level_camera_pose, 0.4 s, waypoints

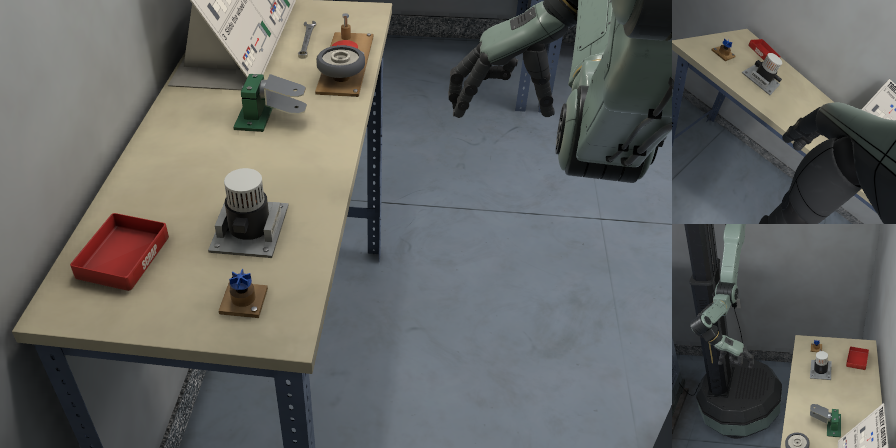R 245 654 1021, 0 100 0, -99 0 11, 115, tips 19 -13 147, 30 125 149, 8 126 150, -13 48 82. Camera 1657, -2 66 75, 100 3 0
R561664505500600500401500511115t500500500i500500500m500500500r500500500

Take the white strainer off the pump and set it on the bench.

R556663504500600500402500518110t500508502i500494502m500496500r500500497
